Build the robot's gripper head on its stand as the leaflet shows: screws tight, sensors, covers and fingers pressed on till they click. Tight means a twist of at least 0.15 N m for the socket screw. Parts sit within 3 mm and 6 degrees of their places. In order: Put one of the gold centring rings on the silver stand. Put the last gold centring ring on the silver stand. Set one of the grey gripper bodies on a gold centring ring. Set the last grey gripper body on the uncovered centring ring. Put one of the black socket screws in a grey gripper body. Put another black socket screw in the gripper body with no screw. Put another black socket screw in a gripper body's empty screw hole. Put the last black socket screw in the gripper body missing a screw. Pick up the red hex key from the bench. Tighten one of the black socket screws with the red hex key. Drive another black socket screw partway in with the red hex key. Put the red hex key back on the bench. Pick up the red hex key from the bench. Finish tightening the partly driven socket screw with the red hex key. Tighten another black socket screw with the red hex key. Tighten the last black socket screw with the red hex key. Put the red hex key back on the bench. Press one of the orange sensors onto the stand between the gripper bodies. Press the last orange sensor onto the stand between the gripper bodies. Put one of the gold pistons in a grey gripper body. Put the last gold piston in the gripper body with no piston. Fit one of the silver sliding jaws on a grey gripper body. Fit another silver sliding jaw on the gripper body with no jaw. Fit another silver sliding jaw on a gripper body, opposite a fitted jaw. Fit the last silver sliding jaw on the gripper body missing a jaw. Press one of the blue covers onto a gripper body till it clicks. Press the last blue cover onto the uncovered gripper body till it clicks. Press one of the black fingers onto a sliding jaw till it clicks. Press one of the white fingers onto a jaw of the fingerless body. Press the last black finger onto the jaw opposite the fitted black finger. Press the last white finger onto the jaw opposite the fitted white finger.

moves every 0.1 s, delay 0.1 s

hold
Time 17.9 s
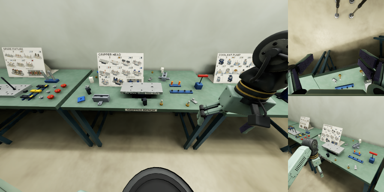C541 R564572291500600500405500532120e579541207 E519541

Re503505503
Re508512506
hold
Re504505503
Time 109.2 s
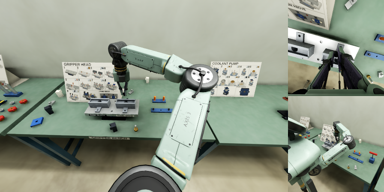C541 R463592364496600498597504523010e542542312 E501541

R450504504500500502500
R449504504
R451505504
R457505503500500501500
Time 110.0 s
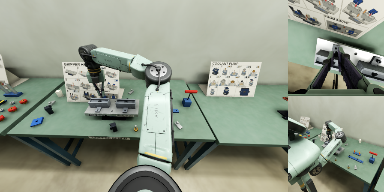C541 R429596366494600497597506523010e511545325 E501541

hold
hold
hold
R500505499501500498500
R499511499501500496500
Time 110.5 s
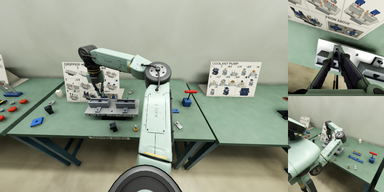C541 R428597366494600498597506523010e511545325 E501541

R499513500501500497500
R500513501501500498500
R500511500501500499500
R499509499
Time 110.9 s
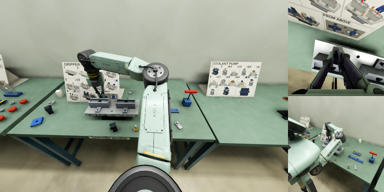C541 R428602366498600500597502523010e509546325 E501541

R500509500
R501509501
hold
R499502500
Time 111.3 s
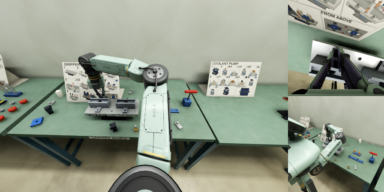C541 R428606366499600500597501523010e509548326 E501541

hold
hold
R500501500500500500512
hold
hold
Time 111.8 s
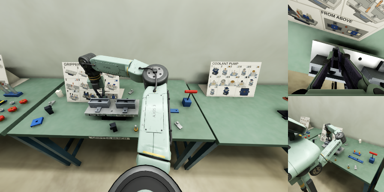C541 R428606366499600500597501523013e509548326 E501541

hold
hold
hold
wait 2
R500494500
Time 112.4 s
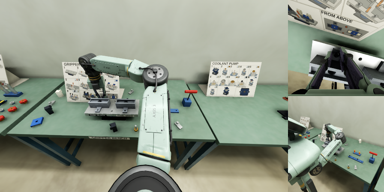C541 R428606366498600500597502523022e510548326 E501541

R500487500
R503478500
R509472500500500500503
R520474499
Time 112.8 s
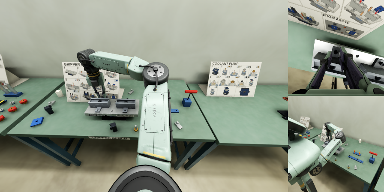C541 R429597366498600500597502523022e510544324 E501541

R530482498
R541491497e536498491
R548498497e543512493
R552502497e545514491
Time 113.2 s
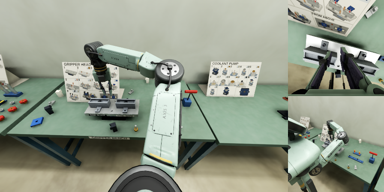C541 R446592365498600500597502523025e525544321 E501541

R552502497e542507486
R552502497e541504482
R551501497e538504481
R553502497500500499500
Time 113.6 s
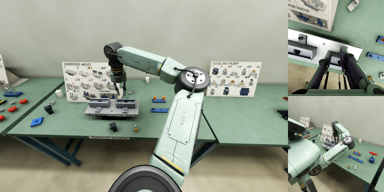C541 R468593364498600500597502523025e543546313 E501541

R552502497
R552504497499500499500
R550506497
R550510497e528503474
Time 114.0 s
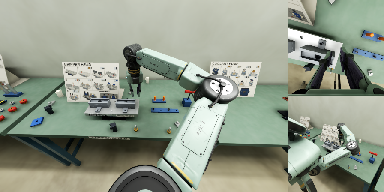C541 R488595363499600500597501523025e555548306 E501541

R548515497e526504474
R548520497500500499500
R546522497
R546523497
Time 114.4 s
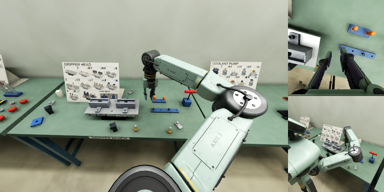C541 R509602361499600500597501523025e567551294 E501541

R546524497
R545523497
R545523497500500499500
R541521497
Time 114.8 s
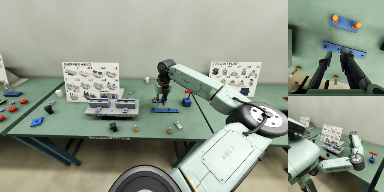C541 R531613360499600500597501523025e577558282 E501541

R535518498
R524512499
R514507499
R506503499
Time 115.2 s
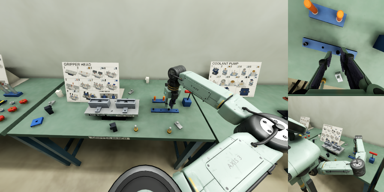C541 R542618359500600500597500523025e580562277 E501541

hold
hold
hold
R500504500
R499508500
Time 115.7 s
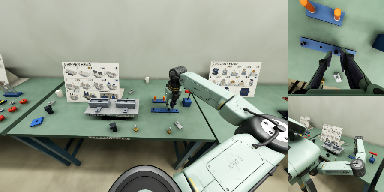C541 R542619359500600500597500523025e580562277 E501541

R499509499
R500508499
R500508500
R500508500
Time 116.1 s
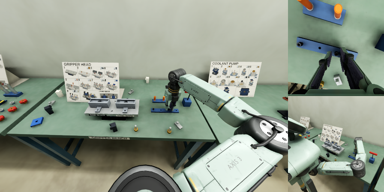C541 R542623358500600500597500523025e581563277 E501541

hold
R500501500
R500500500500500500475
hold
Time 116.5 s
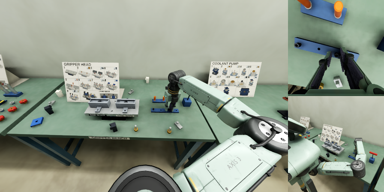C541 R542624358500600500597500523025e581564277 E501541

R500500500
hold
hold
hold
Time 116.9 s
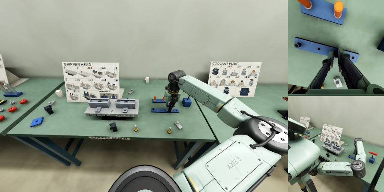C541 R542624358500600500597500523011e581565277 E501541

hold
hold
R500498500
R500487500
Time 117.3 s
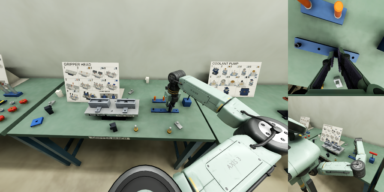C541 R542624358500600500597500523010e581564277 E501541

R500478500
R500483500
hold
hold
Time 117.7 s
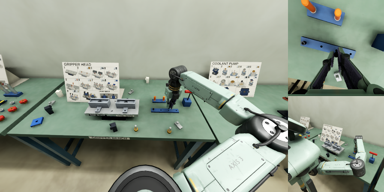C541 R542618358500600500597500523010e580561276 E501541

hold
R494497499500501500500
R487493497500503500500
R476488494500505501500
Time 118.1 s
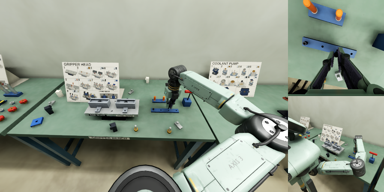C541 R540617358500600500598500521010e580560277 E501541

R466483492500507501500
R459479491499508501500
R453476489499509502500
R451476488500510502500e488486514
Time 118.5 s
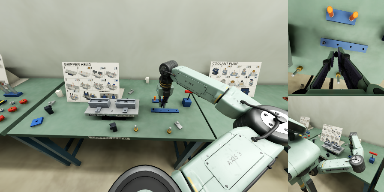C541 R525609355499600500599501511010e578556280 E501541

R450476488500511502500
R452476489499510502500
R451476489499510502500
R451478489500510502500e481483518
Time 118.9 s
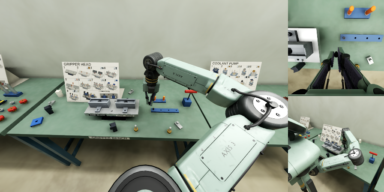C541 R504598350496600500600504496010e571548286 E501541

R451481489500510502500e482496523
R450487488500510502500e480499525
R452495489500510502500e479496522
R457503490500509502500e481504523
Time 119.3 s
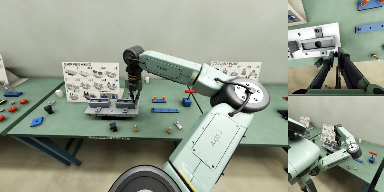C541 R483592345495600501598506481010e563544295 E501541

R466510492500507501500e485512522
R479512495500504501500
R489509497500502501500
R496505499
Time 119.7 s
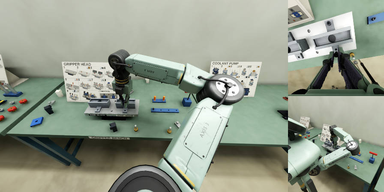C541 R470595342493600501596507472010e556546304 E501541

hold
hold
hold
R500505500501500498500
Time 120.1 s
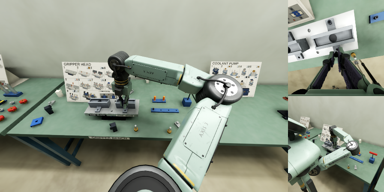C541 R470596342493600501596507472010e556547304 E501541

R500511500502500496500
R499513500501500496500
R500512500501500497500
R500511500
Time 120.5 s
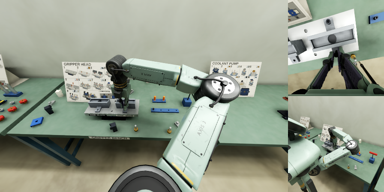C541 R469601342498600503596503472010e554546305 E501541

R500509499
R500509500
R500509500
hold
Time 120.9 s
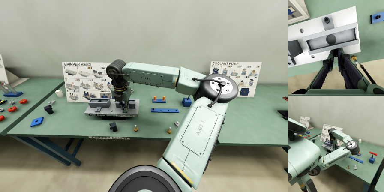C541 R469605342499600504596502472010e554547306 E501541

R500502500
hold
hold
R500501500500500500512
hold
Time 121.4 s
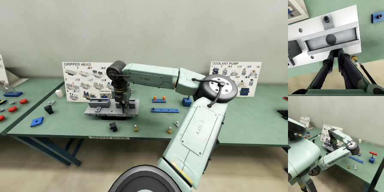C541 R469606342499600504596502472010e554548306 E501541

hold
hold
hold
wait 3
R500494500
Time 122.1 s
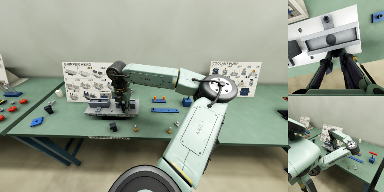C541 R469606341499600504596502472022e554548306 E501541

R500487501
R502478501
R506472502499501500503
R515474506
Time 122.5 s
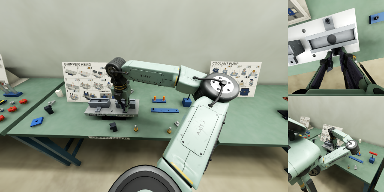C541 R470601342499600504596502472022e554545305 E501541

R524481510
R534491514
R542500517499500499500e520511487
R543508517
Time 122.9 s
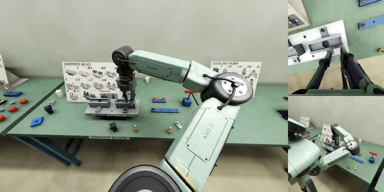C541 R482592347498600503596502471025e561546299 E501541

R541514516499500499500
R539522516
R534529514499500499500
R532534513
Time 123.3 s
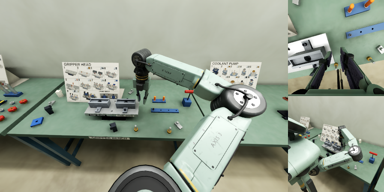C541 R498598353499600501596501471025e566551295 E501541

R531536512
R527534510
R522528509500500500500
R515519506
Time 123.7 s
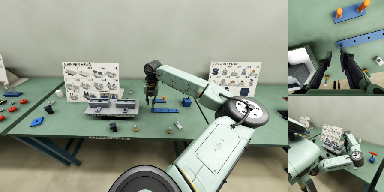C541 R510613358499600500596501471025e572559291 E501541

R508512503
R503505502
hold
R500500500
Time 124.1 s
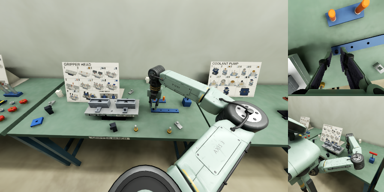C541 R515619360499600500596500471025e573562290 E501541

hold
hold
R500504499
R500508499
R500510500
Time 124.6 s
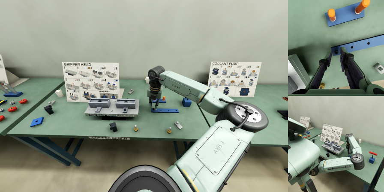C541 R515621359500600500596500471026e573563290 E501541

R500508500
R500507500
R500507500
R500505500
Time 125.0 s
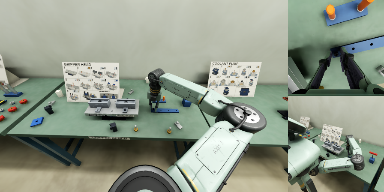C541 R515624359500600500596500471025e573565290 E501541

hold
hold
R500500500500500500475
hold
hold
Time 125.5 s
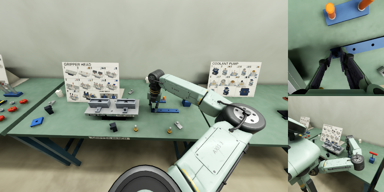C541 R515625359500600500596500471020e573565290 E501541

hold
hold
hold
hold
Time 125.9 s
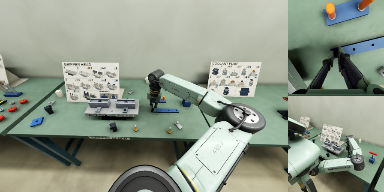C541 R515625359500600500596500471011e573565290 E501541

hold
R500499500
R500496500
R500493500
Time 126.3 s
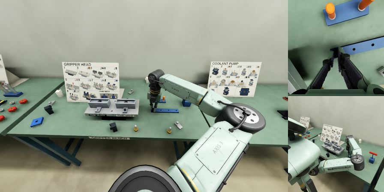C541 R515624359500600500596500471010e573564290 E501541

R500489500
R500487500
R500488500
R500492500
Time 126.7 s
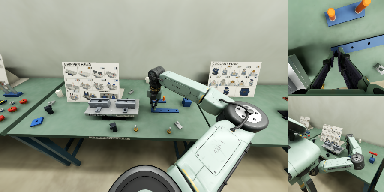C541 R515620359500600500596500471010e573563290 E501541

R500496500
hold
hold
R496496499
R491490498e496498505
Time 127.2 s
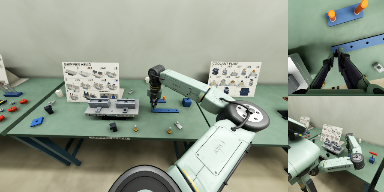C541 R515618359500600500596500471010e573561290 E501541

R483481497
R475473496
R469467494
R466464493500499501500
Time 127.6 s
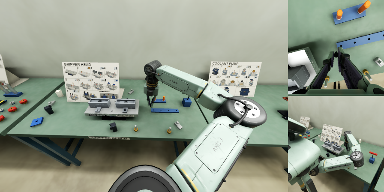C541 R508610358500600500596500471010e570558293 E501541

R464465493
R460468493500500501500
R457476492500500501500
R454484491500500501500
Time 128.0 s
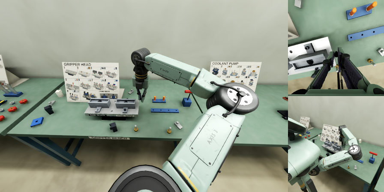C541 R492595355499600500596501472010e562549299 E501541

R451492491500500502500
R449497491
R447500490
R449501490501500501500e469497520
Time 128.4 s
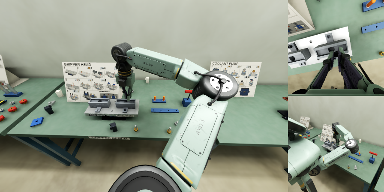C541 R468591351497600501596503472010e547543309 E501541

R449500490501500502500
R448501490e465506522
R449503490500500502500e463513524
R451506491e464510520
